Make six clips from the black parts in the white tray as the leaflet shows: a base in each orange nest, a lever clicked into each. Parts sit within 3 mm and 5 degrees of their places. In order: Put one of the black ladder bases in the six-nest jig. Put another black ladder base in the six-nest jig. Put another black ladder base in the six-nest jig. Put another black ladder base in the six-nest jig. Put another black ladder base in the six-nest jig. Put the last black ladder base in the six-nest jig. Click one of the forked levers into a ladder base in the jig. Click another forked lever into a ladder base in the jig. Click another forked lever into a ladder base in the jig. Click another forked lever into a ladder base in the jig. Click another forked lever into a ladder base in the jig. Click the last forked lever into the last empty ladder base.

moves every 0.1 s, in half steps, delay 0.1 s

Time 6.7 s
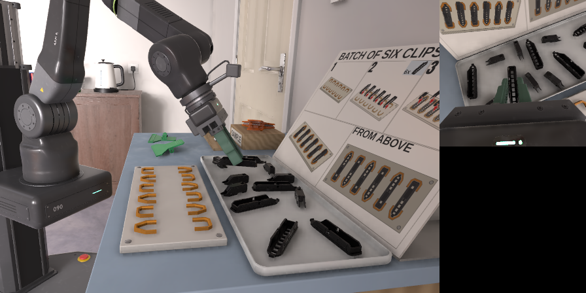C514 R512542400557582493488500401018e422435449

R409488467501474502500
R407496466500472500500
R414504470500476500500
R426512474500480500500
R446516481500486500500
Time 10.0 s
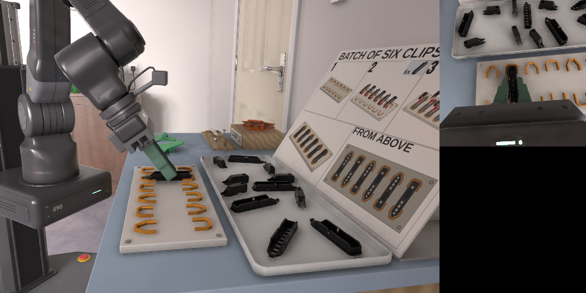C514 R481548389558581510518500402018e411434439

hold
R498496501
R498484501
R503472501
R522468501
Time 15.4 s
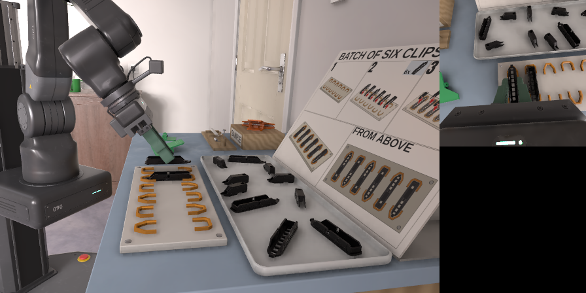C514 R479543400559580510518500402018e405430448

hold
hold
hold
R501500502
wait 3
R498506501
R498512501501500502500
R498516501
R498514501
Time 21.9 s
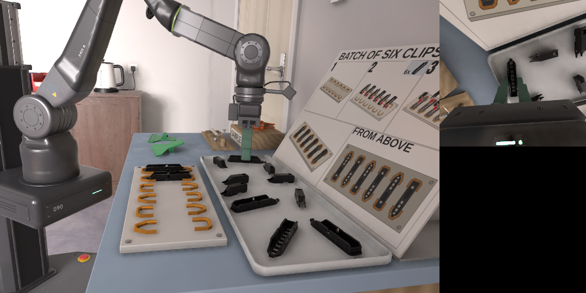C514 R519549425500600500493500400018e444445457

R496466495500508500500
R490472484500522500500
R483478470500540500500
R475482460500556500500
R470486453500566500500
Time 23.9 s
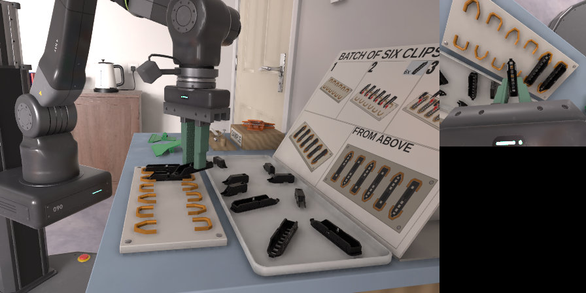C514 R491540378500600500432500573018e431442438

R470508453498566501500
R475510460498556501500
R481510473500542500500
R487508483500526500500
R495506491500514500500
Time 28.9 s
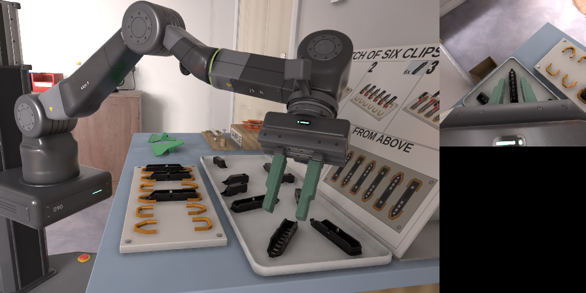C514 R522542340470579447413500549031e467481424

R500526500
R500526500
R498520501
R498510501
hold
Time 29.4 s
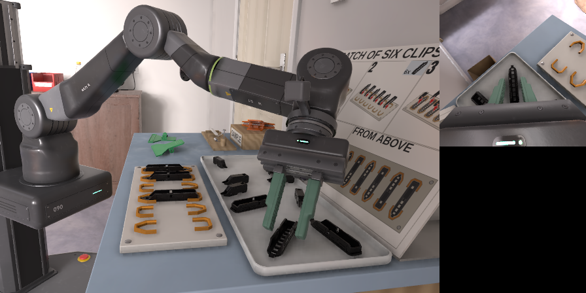C514 R522548339470579446412500548031e468483424

hold
hold
R498498501498500501469
hold
hold
hold
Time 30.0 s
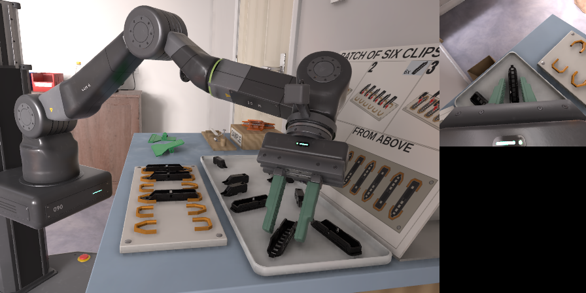C514 R522549339470579446413500548020e468483424

hold
hold
R499490503
R499474503
R494466502499492498500
R485470506499478498500
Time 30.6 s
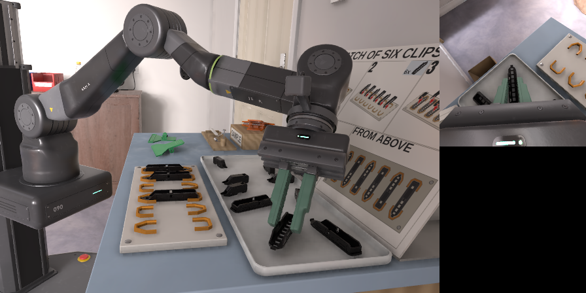C514 R522546339471579446412500548018e467482424

R476474511500462500500
R469480514502446499500
R463486516502436499500
R460488519500432500500
R461492521500430500500
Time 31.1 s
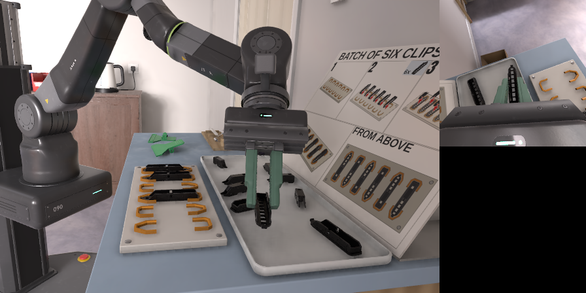C514 R515540342498579438400500503018e452460430

R458494520502430499500
R462496518502432499500
R465496515500440500500
R467498514500444500500
R471498513500448500500
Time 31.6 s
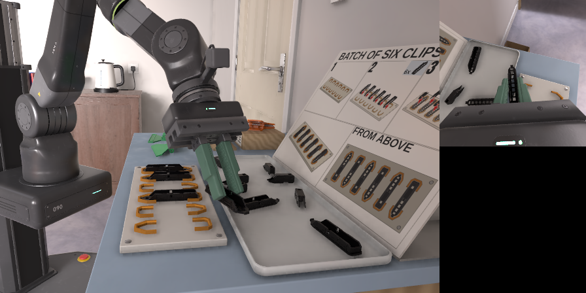C514 R504539347535579449418500443018e432444434

R473498512500452500500
R473500514501452502500
R471500515501448502500
R469502516501446502500
R469502516500442500500
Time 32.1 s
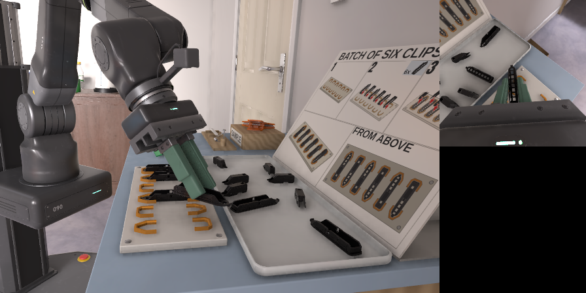C514 R496540350554579471453500412018e422440432

R466504519502434499500
R465504519502434499500
R468506516500442500500
R475510513500454500500
R483512511501470502500
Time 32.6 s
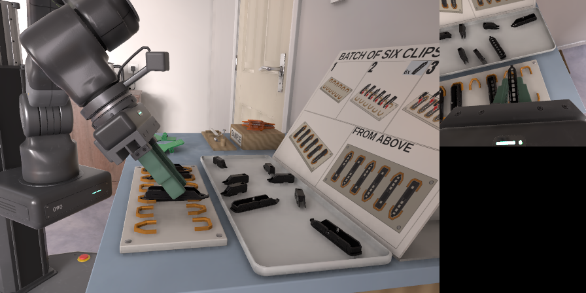C514 R488541354562579504507500400018e417442423

R489510506501484502500
R495504504500494500500
hold
hold
R499506503
R499512503499498498500
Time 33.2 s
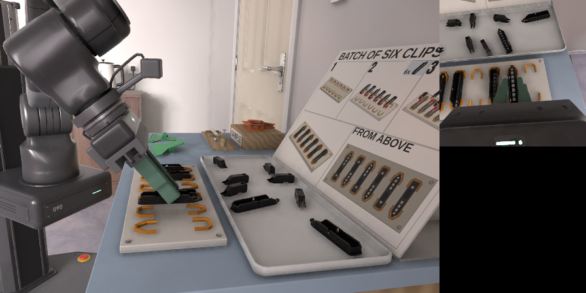C514 R486543355561579511518500402018e417444419

R501514504
R500512504
R499510503
R498506501
R499506503
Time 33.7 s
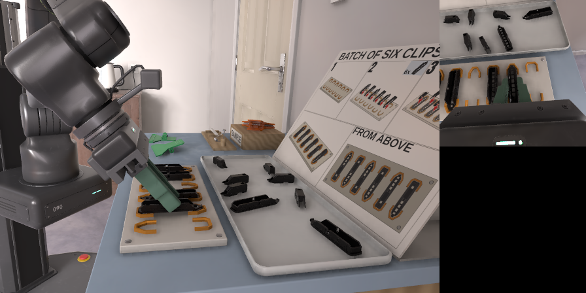C514 R486547355561578512519500402018e418445418

hold
hold
R499500503500500500513
hold
hold
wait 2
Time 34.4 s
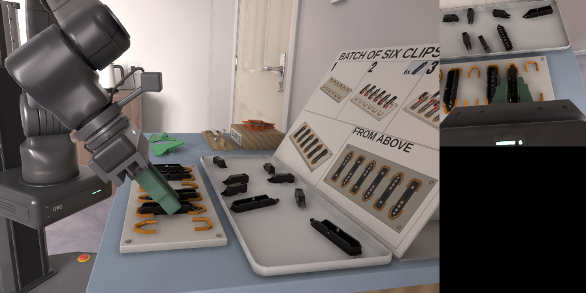C514 R486547355561578512519500402030e418446418

hold
R498488501
R498474501
R511468500500510500500
R530470495500524500500
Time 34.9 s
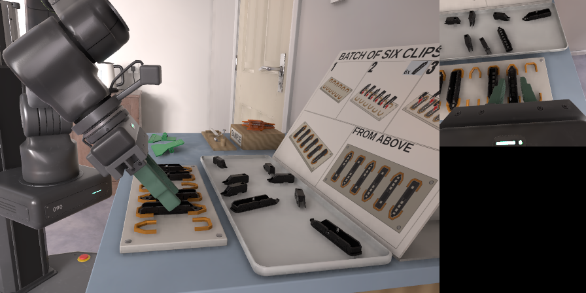C514 R487544355561578511518500402031e418445418

R552476490500538500500
R571482485500554500500
R581488483498562501500
R580492481498562501500
R577494482500560500500
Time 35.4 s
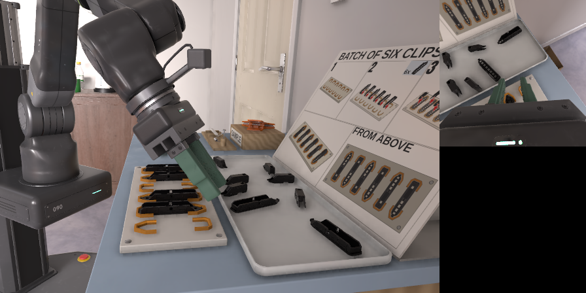C514 R504540351559579483473500404031e423443426

R573494484500558500500
R571496485497554499500
R573498484497554499500
R575502483498556501500
R574504481498558501500
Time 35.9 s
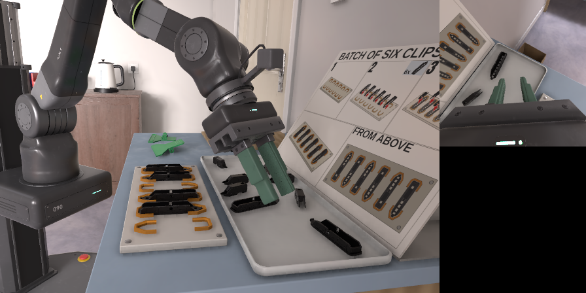C514 R524539346542579456427500431031e439450430

R568504483497554499500
R558506485499546498500
R539508490499532498500
R521510494499518498500
hold
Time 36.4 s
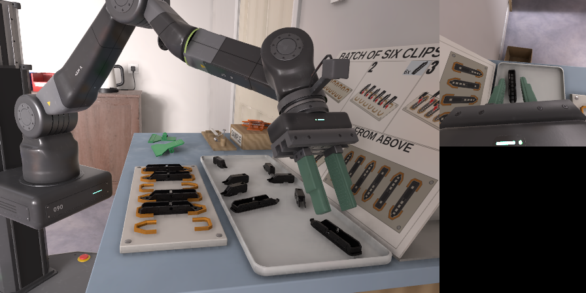C514 R540542342521579443406500466031e457466429

hold
R499498503
hold
R498502501
R499510498
R499518498
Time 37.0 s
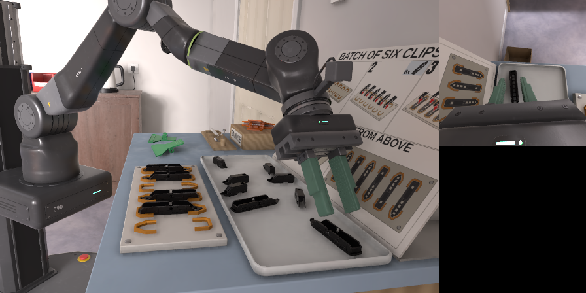C514 R540542342520579442405500467031e459468428

R499524498498500501500
R500524500
R499518503
R498510501
hold
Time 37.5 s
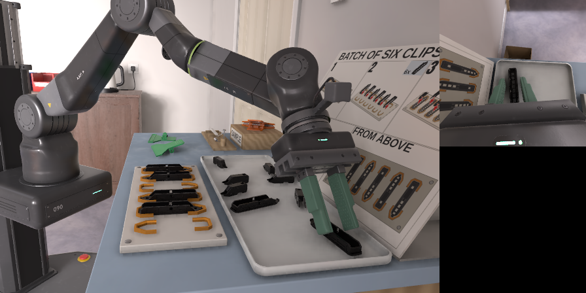C514 R541548341520579442405500468031e460470427

hold
hold
R499498503500500500469
hold
hold
hold
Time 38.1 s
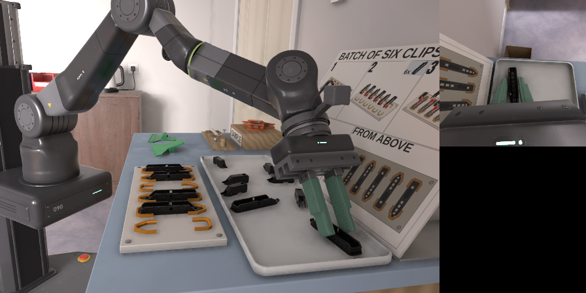C514 R541549341520579442405500467018e461470427

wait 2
R498490501
R498474501
R490464502500494500500
R474466503500480500500
R452472503500462500500
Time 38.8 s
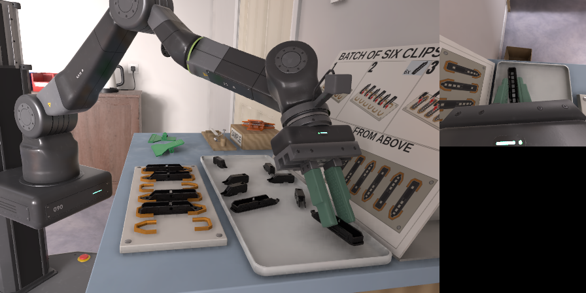C514 R540545341521579442406499466018e459468428

R431478504502446499500
R423484505502440499500
R425490504500442500500
R429496505501444502500
R432498506501444502500
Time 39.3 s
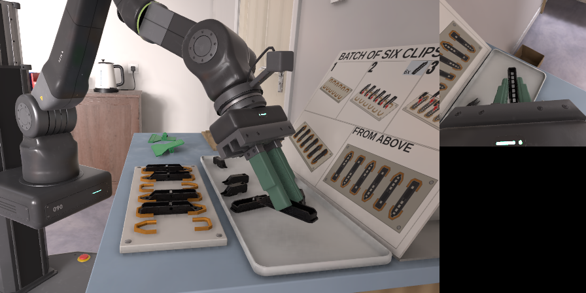C514 R523540342546578458432500426018e440452428

R430498507501442502500
R426500508501440502500
R422502507503434501500
R422506507502434499500
R432510506502442499500
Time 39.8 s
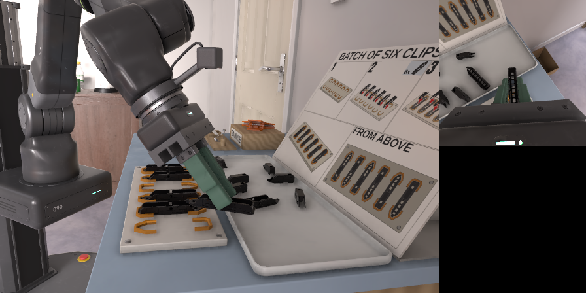C514 R503540343560579488482499402018e425447420

R449512506500456500500
R468512505501472502500
R482510504501484502500
R492506503
hold
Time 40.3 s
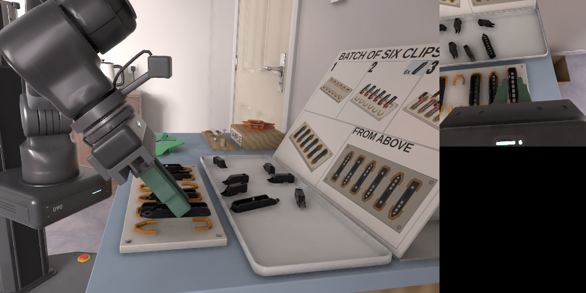C514 R490543344561579511518500402018e421450412

hold
R499504503
R498512505499500498500
R498514505
R497512503
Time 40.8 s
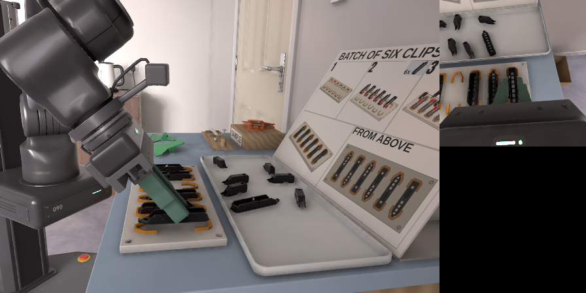C514 R490545345561578511518500402018e421450412

R498510501
R501508502
hold
R499500503
hold
hold
R499500503500500500513
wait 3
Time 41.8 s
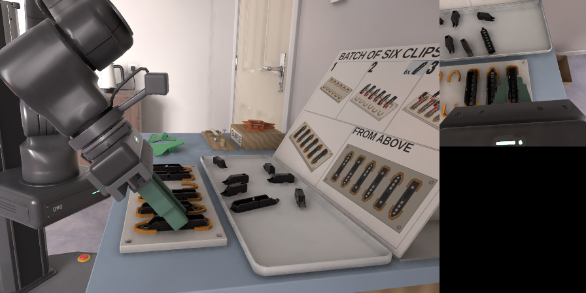C514 R490547345561578511518500402018e421451411

hold
hold
R501490502
R501476502
R508466510500498500500
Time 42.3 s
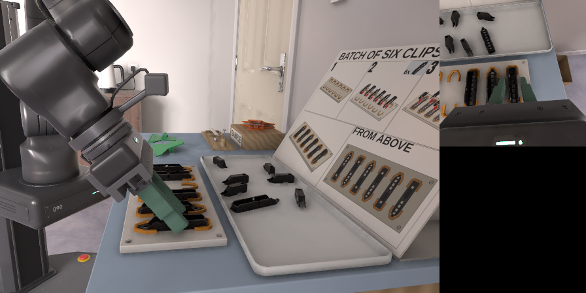C514 R490547345561578511518500402031e421451411

R523466521500492500500
R545472537500484500500
R563480549499480503500
R573488558499476503500
R576494562499474503500
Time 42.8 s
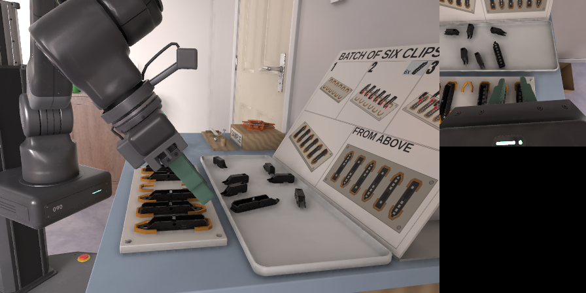C514 R499540352559579517528500404031e425450415

R569502555501476502500
R558508549500480500500
R543508535498486501500
R525510521500492500500
R510508509
